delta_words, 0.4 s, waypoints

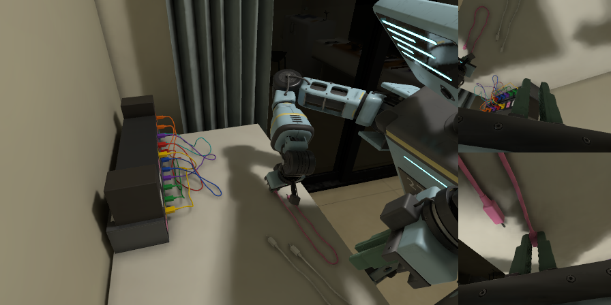R 143 626 704, -19 86 47, -93 0 -37, 11. L 184 341 238, -39 86 32, -63 1 -77, 14. Base. Camera 1433, -1 56 83, 100 2 0

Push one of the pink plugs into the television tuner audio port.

R left 58 up 42 near 32 ccw 18 close 11 L right 1 tipaway 0 B500500500
